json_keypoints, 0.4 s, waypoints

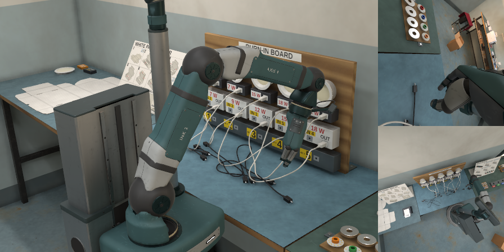R 182 423 150, -40 18 -90, 32 -89 -32, 15, tips 15 26 124, 16 68 125, 6 44 74. Base. Camera 899 -713 802, -65 66 -38, 73 68 -5
{"arm": {"points": [229.3, 400.6, 257.5, 175.8, 438.4, 155.4, 187.2, 406.9, 143.9], "thumb": [14.9, 25.5, 124.4], "index": [15.6, 68.3, 125.1], "middle": [6.2, 43.7, 74.2]}, "base": [0.0, 0.0, 0.000]}

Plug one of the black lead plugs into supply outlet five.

{"arm": {"points": [204.9, 427.6, 212.2, 187.7, 447.5, 93.8, 185.3, 412.8, 93.4], "thumb": [14.7, 25.6, 124.4], "index": [15.5, 68.0, 125.0], "middle": [6.1, 43.8, 74.3]}, "base": [-0.1, 0.0, 0.000]}
